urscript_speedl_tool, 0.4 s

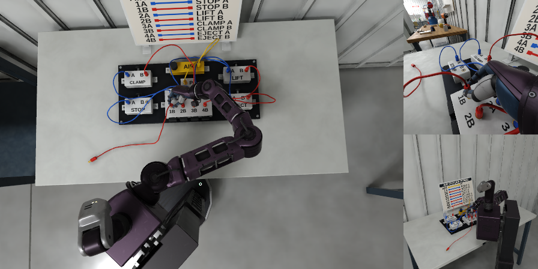R -130 1171 252, -48 71 -51, -74 -1 67, 3, tips 12 29 104, 13 50 105, 6 38 52, -9 36 47, -19 35 43. Base. Camera 2113, -1 99 11, 100 1 0

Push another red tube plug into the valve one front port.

speedl(in_tool([-0.002, 0.005, 0.003, 0.00, 0.00, 0.00]), a=5)
rq_move(254)
set_thumb([0.000, 0.000, 0.000])
set_index([-0.001, -0.003, 0.000])
set_middle([0.000, 0.000, 0.000])
set_ring([0.000, 0.000, 0.000])
set_little([0.000, 0.000, 0.000])
set_base([0.000, 0.000, 0.000])
